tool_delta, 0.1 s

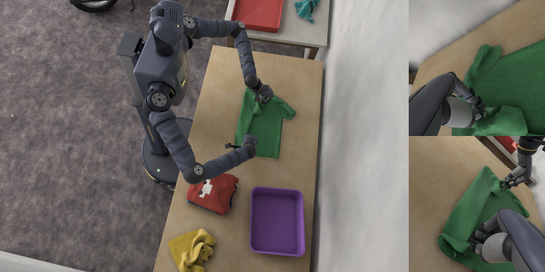R 184 1567 723, 1 100 3, 23 -3 97, 0, tips 14 43 124, 22 53 126, 3 44 124, -13 47 122, -28 49 109. L 301 1559 997, -7 100 0, -99 -7 -11, 0, tips 17 -40 125, 21 -52 126, 8 -50 127, -12 -47 122, -28 -49 109. Base. Camera 2382, -2 89 45, 100 2 0

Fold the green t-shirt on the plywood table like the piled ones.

R500496502500500500500t505534481i496477489m502493496r500501500l500500500 L499492504500501487500t503463480i498522490m497512493r500500500l500500500 B500500500
